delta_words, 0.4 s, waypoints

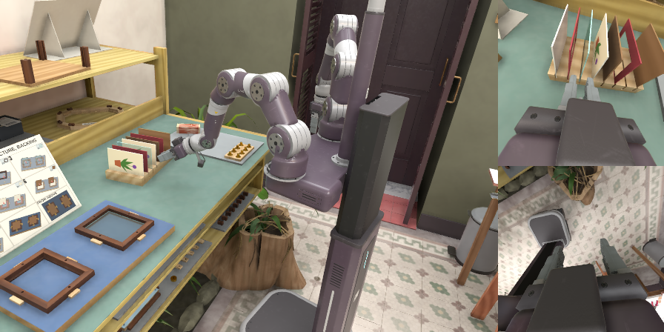R 352 615 1599, 0 100 1, 58 -1 81, 71. L -302 684 1354, -83 51 22, 27 2 96, 19. Base. Camera 786, 3 46 89, 100 -6 0

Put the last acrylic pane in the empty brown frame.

R near 1 tipaway 0 L left 53 down 16 away 17 tipaway 0 B500500500
